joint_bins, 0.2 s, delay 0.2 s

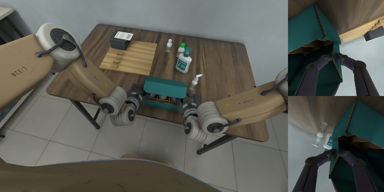R joints 80 5 -136 103 -28 -85 53, 464 -107 107, 90 9 -43, -23 93 -29, 0, tips 0 -7 145, 0 7 146. L joints 81 4 -140 102 -14 -83 43, 466 92 107, 89 -13 -43, 27 92 29, 0, tips 0 6 145, 0 -8 146. Torso joints 536. Base. Head 12 57. Camera 88 14 632, 53 11 -84, 20 -98 0

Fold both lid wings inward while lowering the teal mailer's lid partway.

128 128 128 128 128 128 128 40 128 120 128 128 136 128 128 128 128 128 128 128 128 0 128 128 128 128 128 128 128 128 128 128 128 128
